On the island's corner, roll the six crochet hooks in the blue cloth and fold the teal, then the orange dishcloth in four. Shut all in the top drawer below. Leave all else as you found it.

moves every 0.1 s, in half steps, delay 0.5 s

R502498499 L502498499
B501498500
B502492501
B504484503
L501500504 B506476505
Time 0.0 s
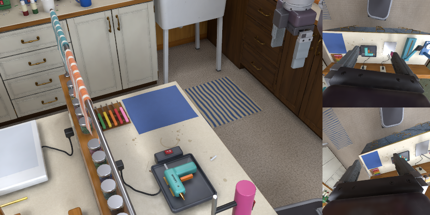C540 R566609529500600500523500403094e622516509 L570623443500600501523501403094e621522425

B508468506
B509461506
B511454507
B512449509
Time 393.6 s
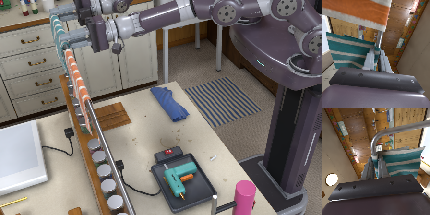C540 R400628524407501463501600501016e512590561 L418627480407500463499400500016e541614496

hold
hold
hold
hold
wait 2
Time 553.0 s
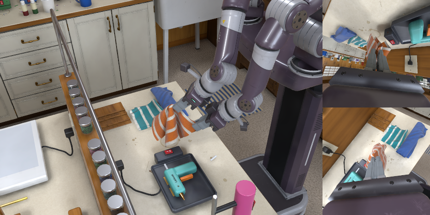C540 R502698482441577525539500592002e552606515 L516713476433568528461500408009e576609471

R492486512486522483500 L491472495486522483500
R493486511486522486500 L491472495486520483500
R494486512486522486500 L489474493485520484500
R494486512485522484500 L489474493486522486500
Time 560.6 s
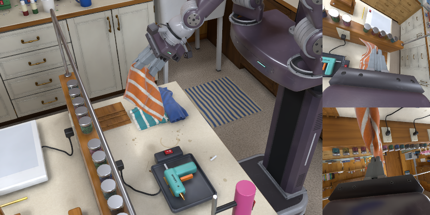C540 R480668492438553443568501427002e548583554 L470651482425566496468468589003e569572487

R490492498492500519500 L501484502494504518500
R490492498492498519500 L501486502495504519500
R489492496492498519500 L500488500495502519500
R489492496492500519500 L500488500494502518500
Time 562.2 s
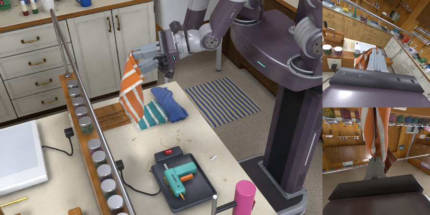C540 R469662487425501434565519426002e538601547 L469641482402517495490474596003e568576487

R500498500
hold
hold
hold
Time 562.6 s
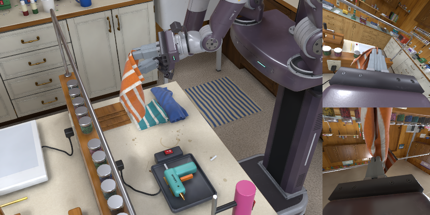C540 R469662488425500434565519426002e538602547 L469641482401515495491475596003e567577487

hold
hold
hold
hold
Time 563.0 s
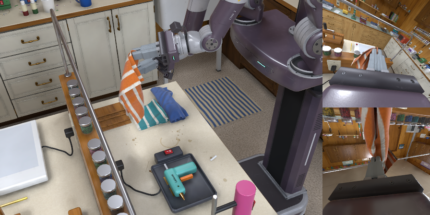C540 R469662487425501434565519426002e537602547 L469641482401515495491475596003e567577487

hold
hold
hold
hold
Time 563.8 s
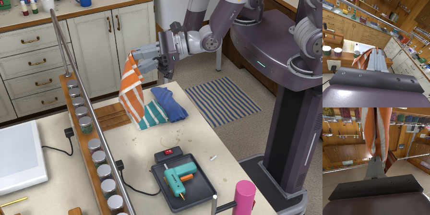C540 R469662487425501434565519426002e537602547 L469641482401515495491475596003e567577487

hold
hold
R503498500498500501518
hold
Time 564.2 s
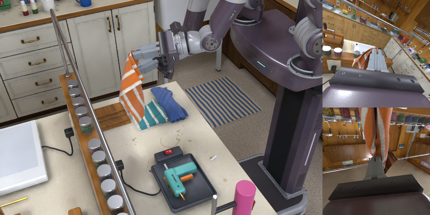C540 R469662487425501434565519426002e537602547 L469641482401516495491475596003e567577487

hold
hold
R501498502501500502520
hold
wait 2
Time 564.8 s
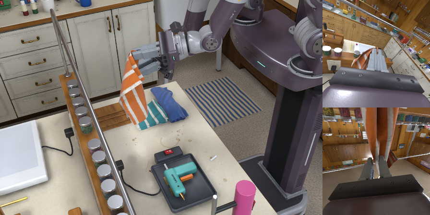C540 R469662487425500434565519426020e537602547 L469641482401516495491475596003e567577487

R503498500500500500520
hold
hold
hold
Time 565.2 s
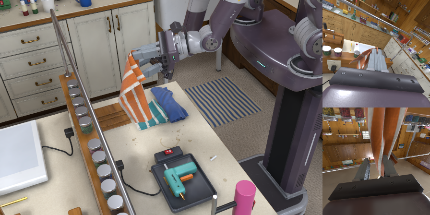C540 R469662487425500434565520426040e537602547 L469641482401516495491475596003e567577487

R505498503497500497500
R508500507493500495500
R514500512491500492500
R521502517491502492500
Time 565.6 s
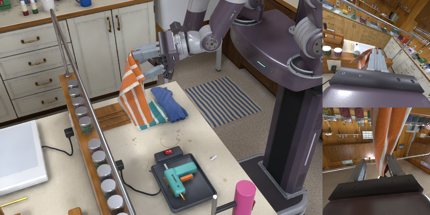C540 R469662487425500434565520426060e537602547 L469641482401516495491475596003e567577487

R525502521489502493500
R529504523489500493500
R529504523489500493500
R526508523491500492500
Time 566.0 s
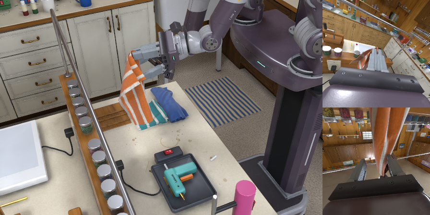C540 R470662488425500434565517426060e538602547 L469641482401516495491475596003e567577487

R523506520492500493500 L503500500502500496500
R522508518 L503502500505498491500
R521510517499502498500e521510517 L506502501506498485500e504492502
R519512518502502499500e521512517 L506504501508498481500
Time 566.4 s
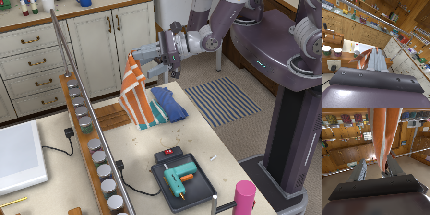C540 R475664493424500435565506424060e540601549 L469641482401515495491475596003e567577487

R519514518502500499500e508510509 L506506501508498481500
R518516516e496506498 L504506499507498484500e511492501
R517516515502500499500e493508495 L504510499507498484500
R517516515e492504493 L504508499506498482500e503496500
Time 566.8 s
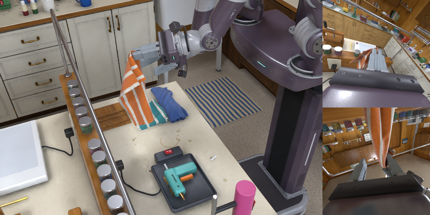C540 R480666497424500435565500424060e543602551 L469642482402520495489473596003e568575487

R517516515502500499500 L506506501506496482500e510492502
R517518515 L508508501506496482500
R517516515502500499500 L507506502506498482500
R514514514 L506506501506498482500
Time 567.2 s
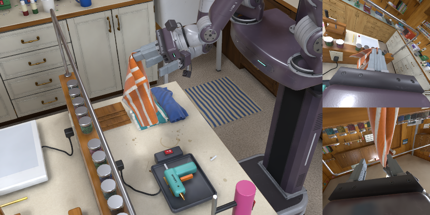C540 R484669500424501435565500424060e543603551 L470644482406533495484469594003e570573487

R513516513502502499500 L506508498506496482500
R513516513e492508493 L506510498506496482500e499498498
R513514513500500497500e488506492 L507510499505496481500e499500498
R514516512502500496500e489506493 L507510499503498482500e498500501
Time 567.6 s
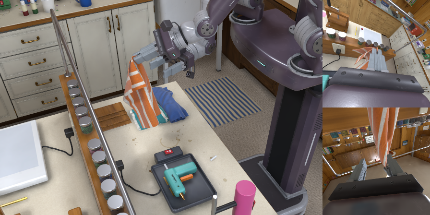C540 R487673504424503435565500424060e542605551 L471646481411546495478467592003e572571487

R512514511e493508495 L508508501505498483500e496498498
R510512510502500499500 L508506501505496483500
R510510510502500499500 L506506501503496485500
R509510508 L506508498502496486500
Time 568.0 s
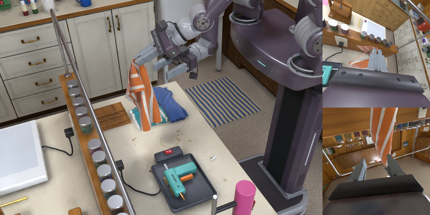C540 R489677506423504436564501423060e541607550 L471648481418558495471466590003e572571487

R508510507502500499500 L506508501503498488500
R508508507 L507508502506498488500
R509508508 L507508502506496485500
R509510508 L508508501506494482500
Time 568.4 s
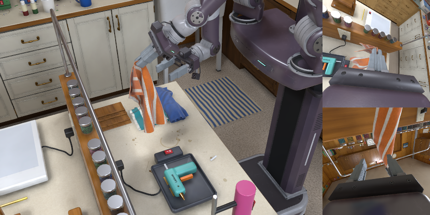C540 R491680508424507436564500423060e540608549 L472650481426568496465467588003e571570487

R508510507500502500500 L508508501506492482500
R508508507 L508510501506492482500
R508508507 L507510499505492481500
R508508507 L508510501505492481500
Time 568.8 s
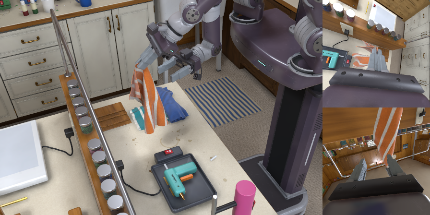C540 R493682510424508436564500423060e540610549 L473652481434575496460469586003e569571487

R507506505 L508508501505492483500
R507506505 L508510501505492483500
R507506502 L510510502506492482500
R505506503 L507508502505494483500
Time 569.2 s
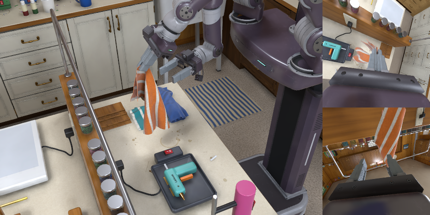C540 R494684511423508437564500423060e540612549 L475655481445583497451471582003e566572487

L506504501502496490500
hold
hold
L503498500500500500500
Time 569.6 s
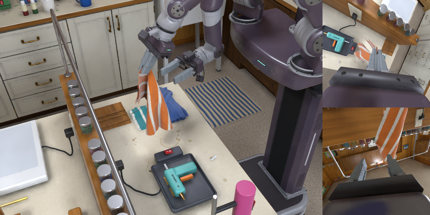C540 R495686512423508437564500423060e539613549 L476657482455589497444474579003e563573487

R503498500
hold
hold
hold
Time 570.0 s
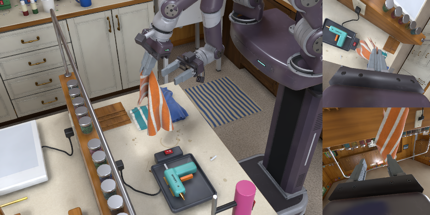C540 R495687513423508437564500423060e539614549 L477658482462593498439477576003e561575487

hold
hold
hold
hold
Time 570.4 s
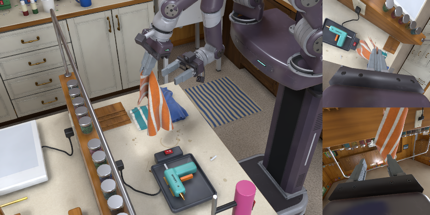C540 R496687513423508437564500423060e539614549 L477658482463593498439477576003e560575487

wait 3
L503498500504488499500
L504500499509474498500
L504500499512468498500
L506498501512470498500
L504498502512470498500
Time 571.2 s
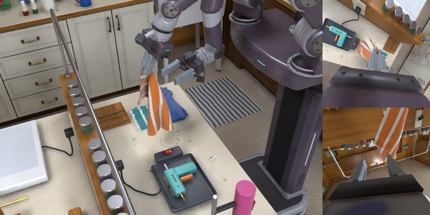C540 R496687513423508437564500423060e539614549 L477658482462593498439477576003e560575487

L503500500509470498500
L504500499509470498500
L506500501512470498500
L504500502512470498500
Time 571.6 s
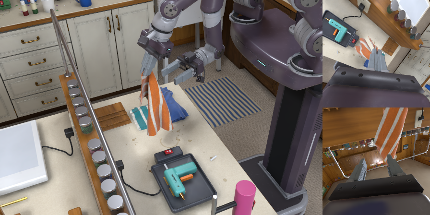C540 R496687513423508437564500423060e539614549 L477659482464593498427473562003e560575487

L504500502510470497500
L504500502510470497500
L506500501512470498500
L504500499510468500500
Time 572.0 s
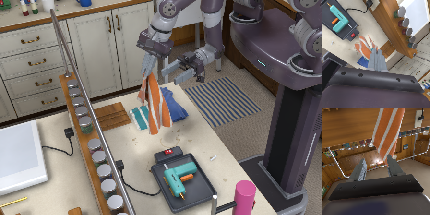C540 R496687513423508437564500423060e539614549 L477659482466594497416471545003e560575487

L506500501510468500500
L504500502512470498500
L504500502510470497500
L503500500509470498500
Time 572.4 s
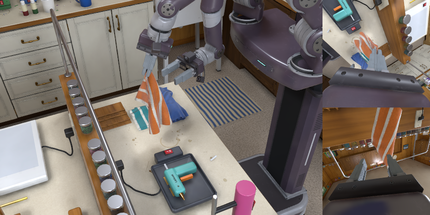C540 R496687513423508437564500423060e539614549 L478659482469595498407470519003e559576487

L504500502509468498500
L504500502509468498500
L504500502507468497500
L507502502507468497500
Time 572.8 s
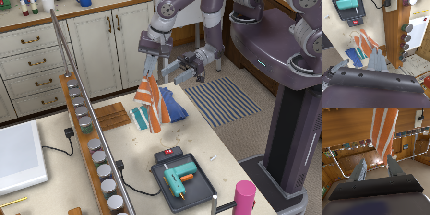C540 R496687513423508437564500423060e539614549 L478660482470595498405470495003e558576486

L505502503509468498500
L504502502509468498500
L504500502507468497500
L503500503507468497500
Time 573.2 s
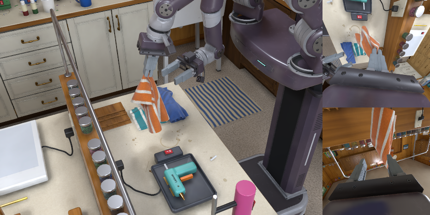C540 R496687513423508437564500423060e539614549 L479660482472596498408473470003e557577487

L504502505509468498500
L505502503509468498500
L505500503509468498500
L503500503507468497500
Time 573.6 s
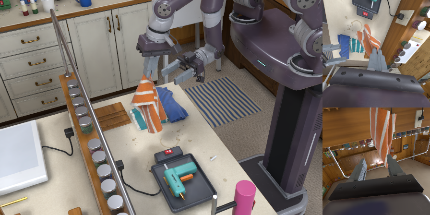C540 R496687513423508437564500423060e539614549 L479661482475597497417477450003e557577487

L503502503507468497500
L504502505509468498500
L505500503507468499500
L504500502506468498500
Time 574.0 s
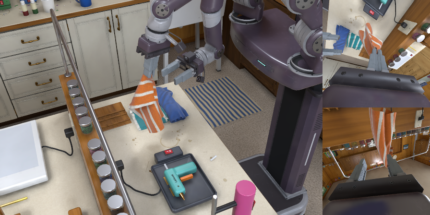C540 R496687513423508437564500423060e539614549 L480661483478598498433483428003e556578487

L504500502506468498500
L504500505506468498500
L504500505506468498500
L503500503503468497500
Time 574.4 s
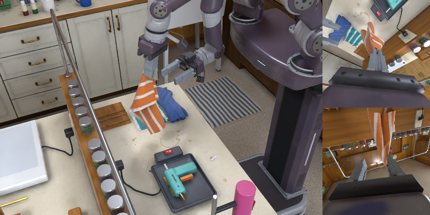C540 R495687513423508437564500423060e539614549 L480662484480598499449489415003e555579487

L504500502503468497500
L505500503506468498500
L504500505506468498500
L503502503504468499500
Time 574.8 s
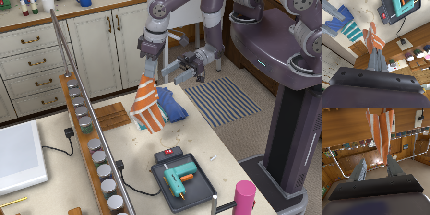C540 R496687513423508437564500423060e539614549 L480662484482598499471494404003e554580487

L503502503504468499500
L504500505506468498500
L504500505505468496500
L504500505503468497500
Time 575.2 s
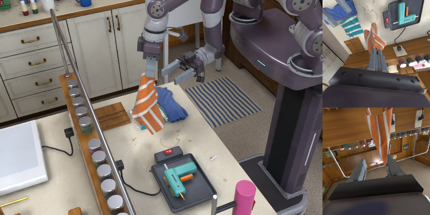C540 R496687513423508437564500423060e539614549 L481663485485599499498498400003e553581488

L502500506504470499500
L504500505504470499500
L505500503504478499500
hold
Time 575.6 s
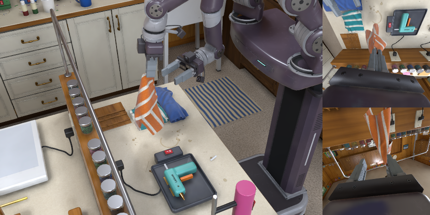C540 R496687513423508437564500423060e539614549 L481663486487599499523502403003e552582488

hold
hold
Le497498500
hold
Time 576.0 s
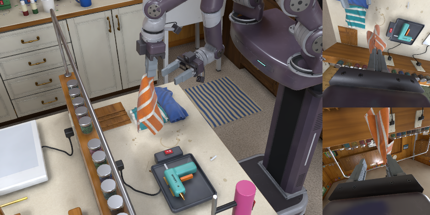C540 R496687513423508437564500423060e539614549 L481664487489599499544504410003e552582488

hold
L503500500
hold
hold
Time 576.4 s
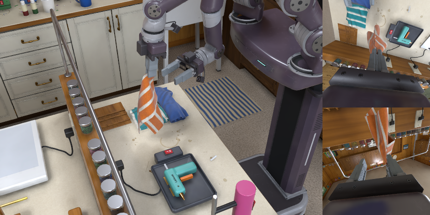C540 R496687513423508437564500423060e539614549 L481664487489599500545505411003e552582488

hold
hold
hold
hold
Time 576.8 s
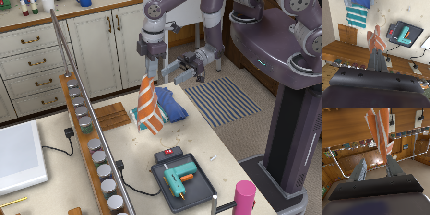C540 R496687513423508437564500423060e539614549 L481664487489599500545505411003e551582488

hold
hold
hold
hold
hold
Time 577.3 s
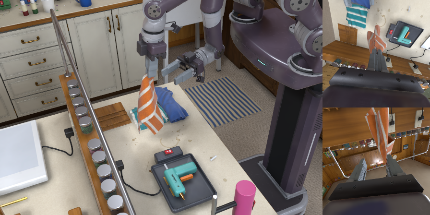C540 R496687513423508437564500423060e539614549 L481664487489599500545505411003e551582488

hold
R503500500e499502498 L503500500e494488499
Re495502497
Re493502495 Le492484499
Le490484500
Le492480499
Re493502495 Le490480500
Re493502495 Le487480500
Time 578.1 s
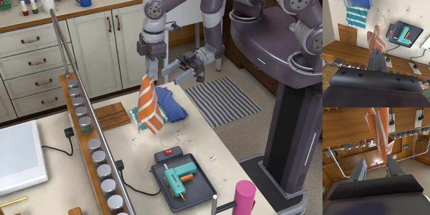C540 R496687513423508437564500423060e539614548 L481664487489599500545505411003e551580488

Re493500495 Le487478500
Re493500495 Le484476500
Re495500497 Le484476500
Re496500498 Le484476500
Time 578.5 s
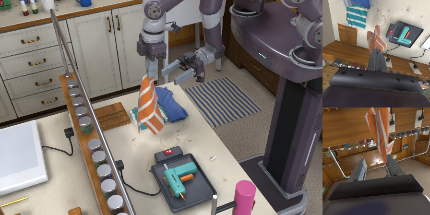C540 R496687513423508437564500423060e538615547 L481664487489599500545505411003e549576488

Re496500498 Le484478500
Re496500498 Le484478500
Re497500500 Le484482500
Re497498500 L504498502e487482500
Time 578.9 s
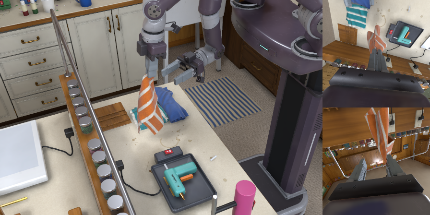C540 R495687513423508437564500423060e536615546 L481664487489599500545505411003e546570488

Re498498501 Le487484500
Re498498501 Le487486500
Re498496501 L503496500e489488499
R504498502e500498500 Le489490499
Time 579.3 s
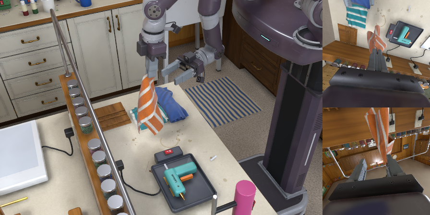C540 R495687513423508437564500423060e536615546 L481664487489599500545505411003e543567488

Re500498500 Le489490499
R503496500e501496502 Le489490499
Re503496503 Le492490499
Re501498502 Le492494499
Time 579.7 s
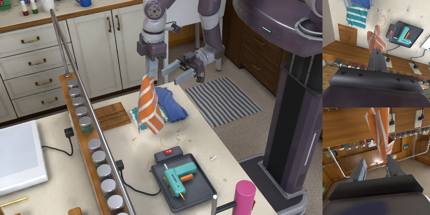C540 R495687513423508437564500423060e536615546 L481664487489599500545505411003e541563488

Re500498500 L503496500e494496499
L503496500
hold
hold
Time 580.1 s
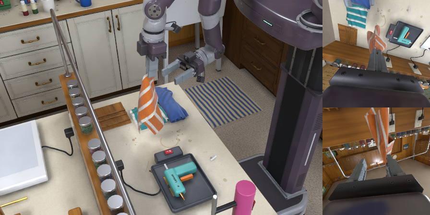C540 R496687513423508437564500423060e536614546 L481664487489599500545505411003e538560488

hold
R507498505500492500500 L508498501502494496500
R509500508500484500497 L514500504502486493500
R510502510500480500500 L515502506504484492500
R510502510500480500500 L515502506504484492500
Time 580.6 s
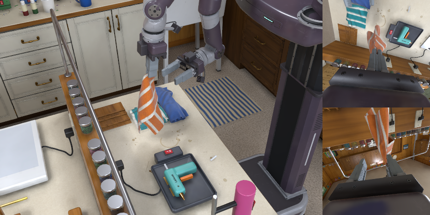C540 R496687513423508437564500423060e536614546 L481664487489599500545505411003e538559488

R510502510500480500500 L517502505504484492500
R510502510500480500496 L515502503504486492500
R510502510500480500500 L517502502504486492500
R511502507500482500500 L515502503504484492500
